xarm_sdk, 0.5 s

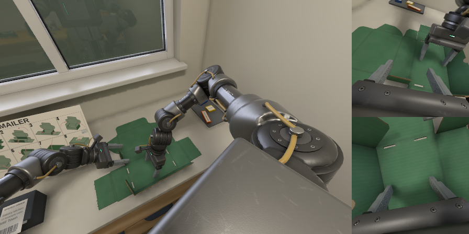R 429 -196 787, 8 34 -94, 97 -24 0, 90. L 542 -126 857, -17 -79 -59, -98 21 0, 84. Base. Camera 105 -55 1469, 51 -49 -71, -69 -72 0
right.set_servo_cartesian([428.8, -196.3, 787.3, 180.0, -20.3, 76.4])
right.set_gripper_position(693)
left.set_servo_cartesian([542.3, -125.7, 857.0, 179.9, -53.5, -101.7])
left.set_gripper_position(647)
base.move(0.0, 0.0, 0.0)

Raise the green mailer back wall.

right.set_servo_cartesian([429.0, -196.4, 774.3, 180.2, -20.1, 76.4])
right.set_gripper_position(694)
left.set_servo_cartesian([555.1, -125.6, 808.3, 179.6, -53.8, -98.5])
left.set_gripper_position(803)
base.move(-0.1, 0.0, 0.0)
